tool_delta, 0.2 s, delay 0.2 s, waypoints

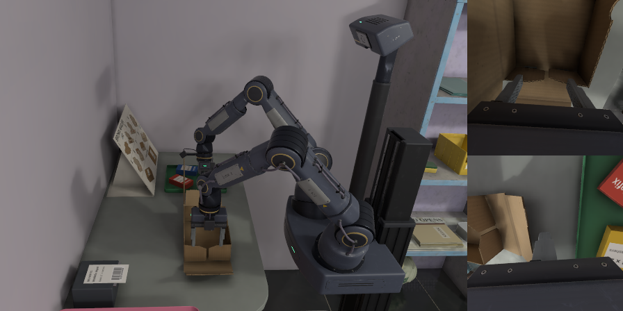R -65 857 1461, 3 95 -32, -10 32 94, 0. L -28 828 1075, -1 100 -1, 99 1 11, 79. Base. Camera 908, 3 43 90, 100 -7 0

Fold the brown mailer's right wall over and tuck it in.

R501503512502501500500 L500501511499501501501 B500500500
